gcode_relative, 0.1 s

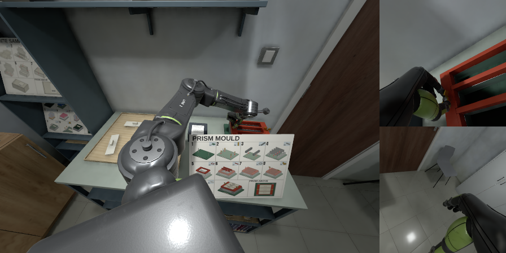R 331 -378 1210, 0 0 -100, 100 1 0, 96, tips 15 -12 123, 21 106 124, 4 106 125, -13 107 122, -28 104 102. L 546 492 899, -2 1 -100, -35 -94 0, 1, tips 15 -35 124, 16 -59 125, 6 -44 72, -10 -40 64, -21 -39 58. Base. Head 66 43. Camera 55 76 1433, 30 67 -68, 91 -41 0

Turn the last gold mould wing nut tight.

T1 G91 G1 X-0.4 Y-0.2 Z0.1
T2 G91 G1 X0.4 Y0.0 Z0.6 A0.0 B-0.1 C-4.2 S0.0
T2 M100 (middle) 0.1 -0.1 -1.9
T2 M100 (ring) 0.0 0.0 -1.8
T2 M100 (little) 0.5 0.0 -1.2
